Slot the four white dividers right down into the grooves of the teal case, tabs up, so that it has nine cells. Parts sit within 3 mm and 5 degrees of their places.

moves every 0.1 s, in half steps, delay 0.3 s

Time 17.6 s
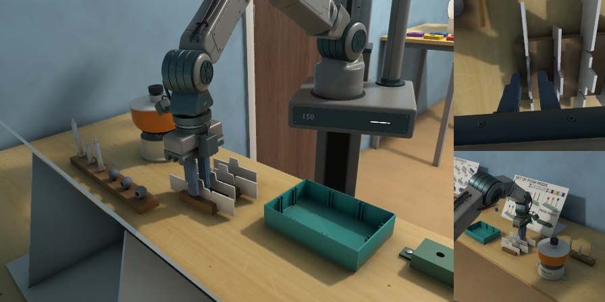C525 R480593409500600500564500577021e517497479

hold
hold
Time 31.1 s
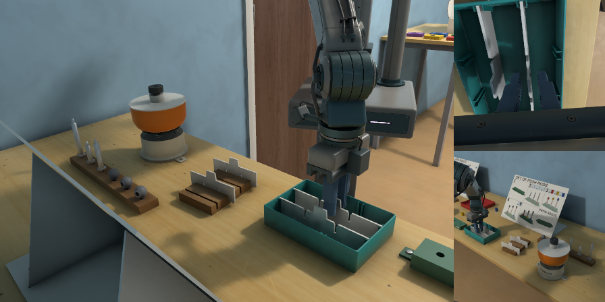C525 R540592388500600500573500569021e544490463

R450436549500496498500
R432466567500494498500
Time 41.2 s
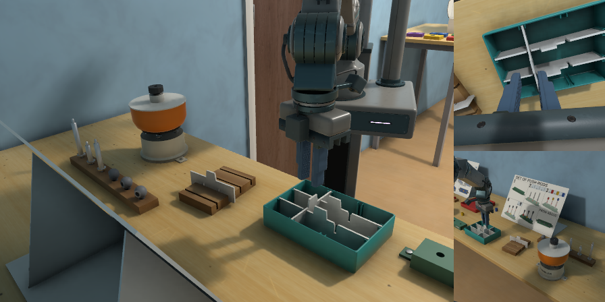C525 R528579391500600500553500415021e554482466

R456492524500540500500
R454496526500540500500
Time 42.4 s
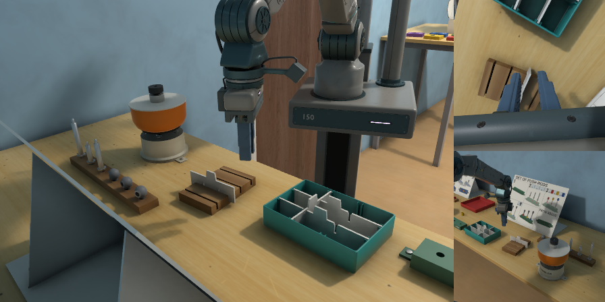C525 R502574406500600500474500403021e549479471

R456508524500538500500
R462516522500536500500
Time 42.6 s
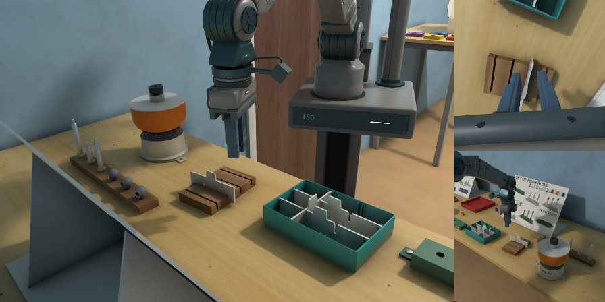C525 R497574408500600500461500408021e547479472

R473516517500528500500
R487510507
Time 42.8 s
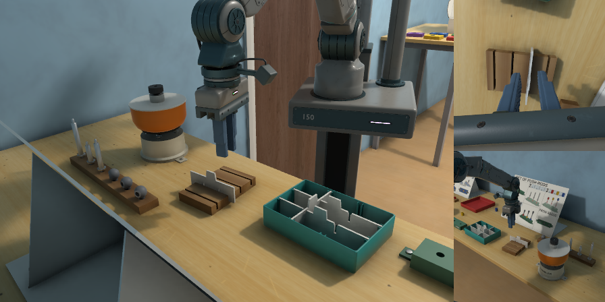C525 R494574410500600500452500412021e546480472

R496502502
hold
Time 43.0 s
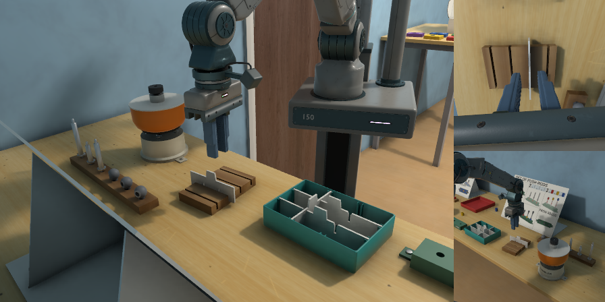C525 R489576413500600500439500421021e544481472

hold
R495512507
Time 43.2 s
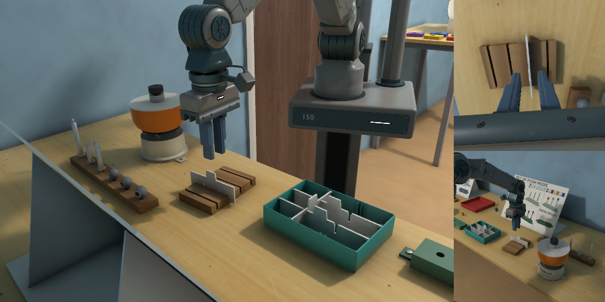C525 R488577414500600500436500423021e544481471

R489526511
R485544515502502500500
R485552513
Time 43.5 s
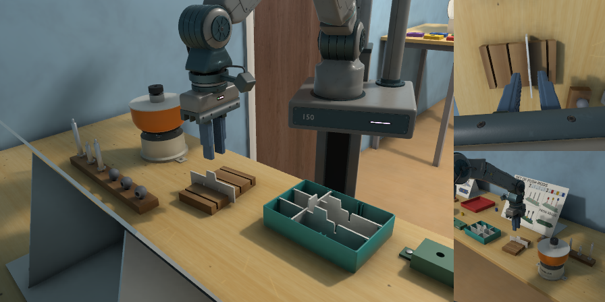C525 R488577414500600500436500423021e544481471

R491556509
R496550502
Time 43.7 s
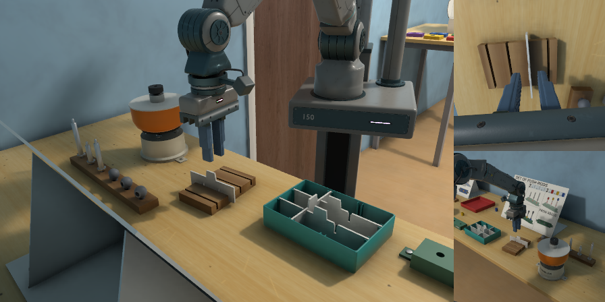C525 R487579415500600500436500423021e543482471

R500536500
R502522500
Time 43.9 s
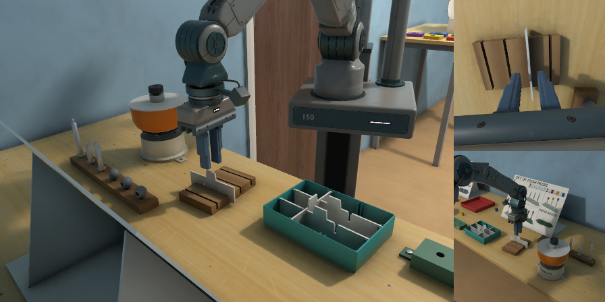C525 R485584416500600501435500424021e541484470

R500510500
hold
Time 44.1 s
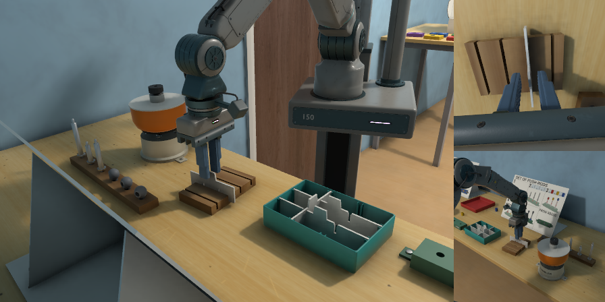C525 R485590416500600501436500424021e540486469

hold
R500500500500500500495
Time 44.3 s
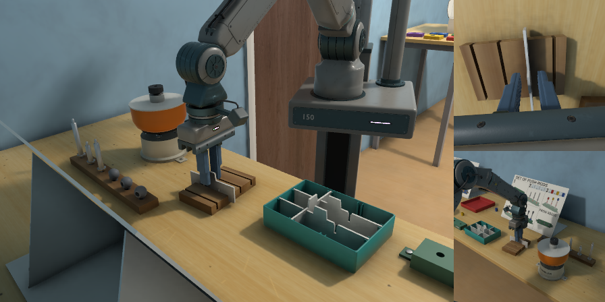C525 R485592416500600501436500424021e539488468

hold
hold
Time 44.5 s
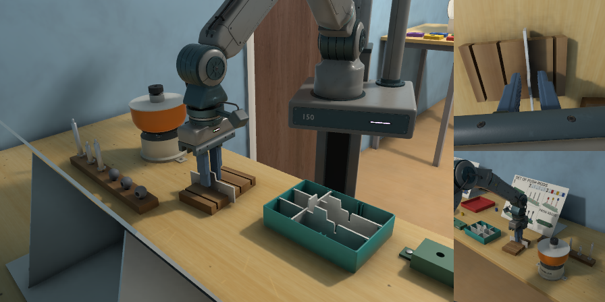C525 R485593416500600500436500424021e539488468

hold
R500500502500500500484
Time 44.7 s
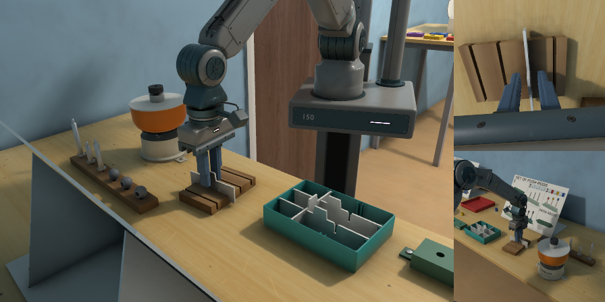C525 R485593416500600500436500424016e539488468

hold
hold
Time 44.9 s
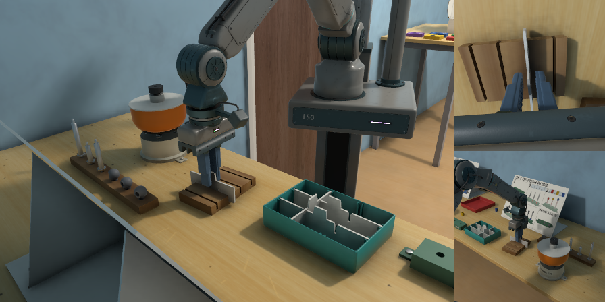C525 R485593416500600500436500424016e539488468

hold
R500472500
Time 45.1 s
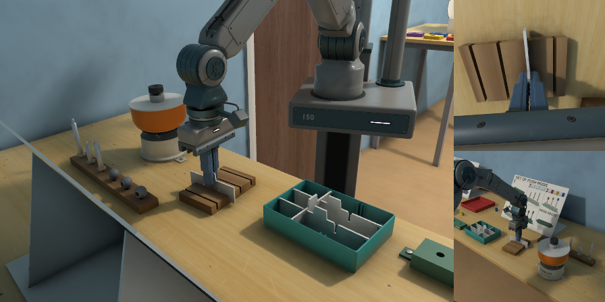C525 R485593416500600500436500424002e539488468

R500444500
R502418498498496500500
R506416497500492500500
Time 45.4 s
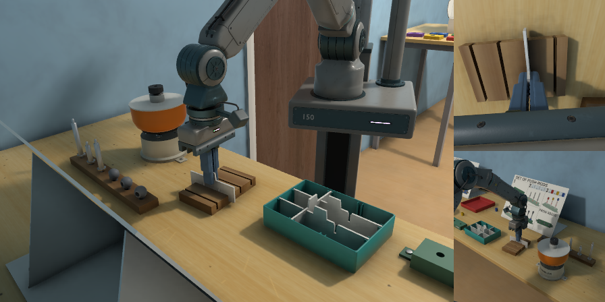C525 R485593417500600500436500424002e539488468

R519426486500480500500
R536446477500468500500
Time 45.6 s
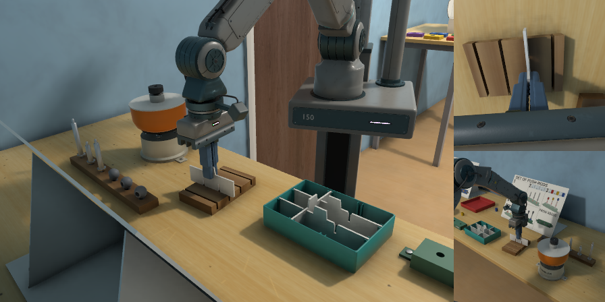C525 R485590416500600500436500424002e540485469

R549472467500460500500
R555488465500458500500
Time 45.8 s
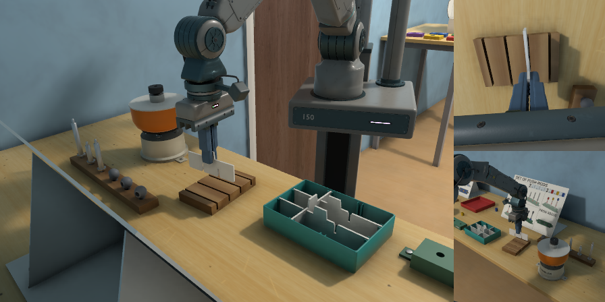C525 R485579416500600500438500422002e542482472

R559498462502458500500
R559500460500460500500
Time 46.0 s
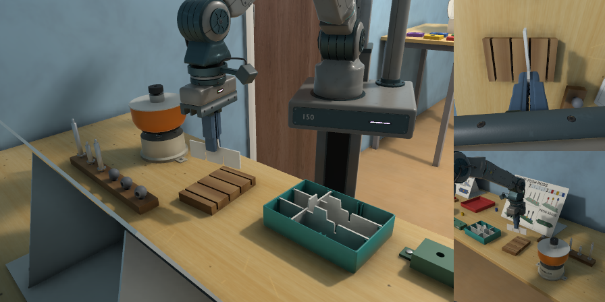C525 R489573414500600500446500416002e544480473

R559500460500460500500
R559500460500460500500
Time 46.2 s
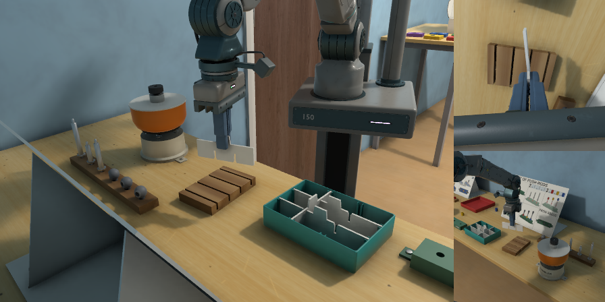C525 R494572411500600500459500409002e546479473

R559500460500460500500
R559500460500458498500
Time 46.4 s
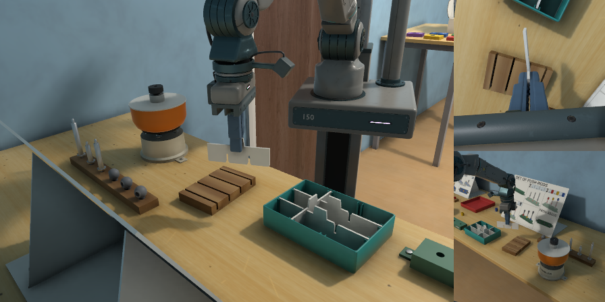C525 R500572406500600500473500404002e548479472

R557500462500458496500
R557500462499460494500
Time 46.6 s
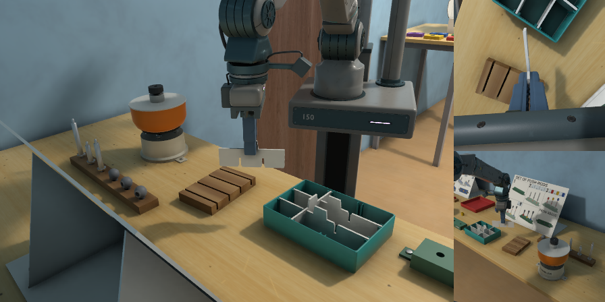C525 R506572403500600500487500401002e550479471

R557500461501460494500e498514484
R557500461501460494500
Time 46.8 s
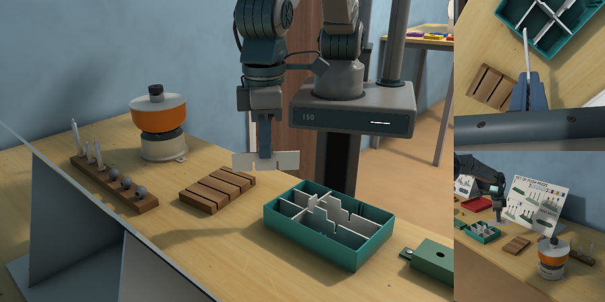C525 R512572398500600500502500400002e552479470

R555500461501460494500
R557500461501460494500
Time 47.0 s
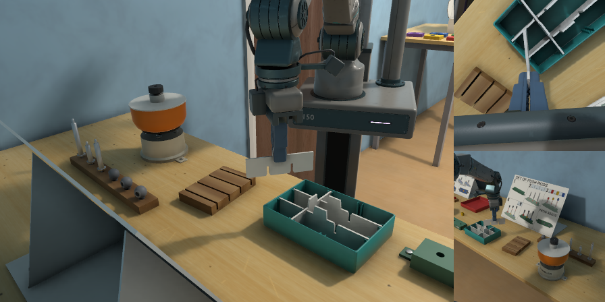C525 R518572395502600500516500401002e552480468

R558502458503458494500
R557506461503458494500
